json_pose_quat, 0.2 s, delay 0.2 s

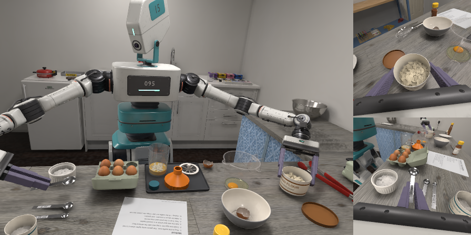R 486 -390 59, -4 85 -52, 100 3 -2, 13. L 617 496 64, 58 -49 -64, -64 -76 0, 102. Base. Camera 1180 -193 537, -89 30 -34, 28 96 8
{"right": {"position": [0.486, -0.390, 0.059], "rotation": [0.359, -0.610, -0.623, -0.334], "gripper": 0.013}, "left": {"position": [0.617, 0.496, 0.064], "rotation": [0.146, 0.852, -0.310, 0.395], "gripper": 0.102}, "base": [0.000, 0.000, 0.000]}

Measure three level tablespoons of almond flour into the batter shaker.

{"right": {"position": [0.485, -0.390, 0.022], "rotation": [0.354, -0.612, -0.624, -0.332], "gripper": 0.006}, "left": {"position": [0.616, 0.495, 0.050], "rotation": [0.142, 0.854, -0.308, 0.393], "gripper": 0.099}}
